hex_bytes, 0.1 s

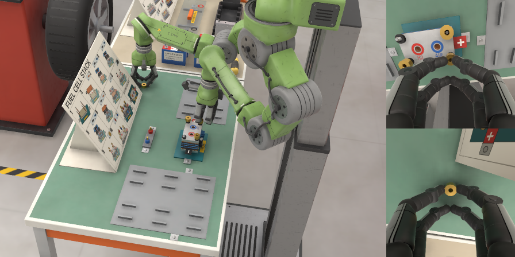R -130 1280 1667, -1 100 0, -99 -1 -10, 15, tips 18 -15 147, 18 16 147, -18 6 143, -18 -8 144. L 102 1197 1363, -2 100 1, 31 0 95, 5, tips 20 9 145, 18 -12 144, -18 -5 144, -18 5 144. Base. Camera 1296, 3 67 74, 100 -5 0

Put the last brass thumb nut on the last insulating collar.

800800800800800800FFF8008008008008008008008008008008008008027FA800805806898FFF800800800800800800800800800800800800800800800
